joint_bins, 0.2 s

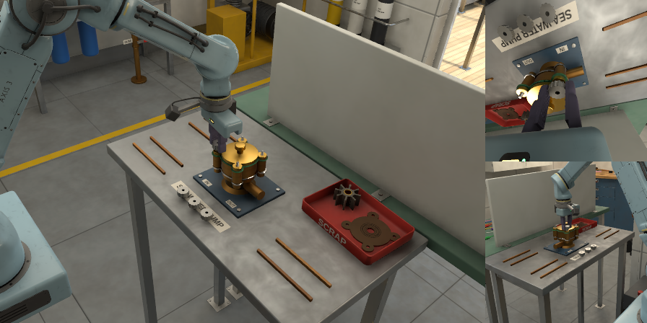R joints 11 26 -3 98 -17 66 -25, 549 -112 117, 0 0 -100, 12 99 0, 24. Torso joints 479. Base. Camera 31 -811 717, 52 60 -60, 78 -63 4

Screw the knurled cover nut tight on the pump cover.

114 131 107 124 138 131 204 53 128 128 128 128
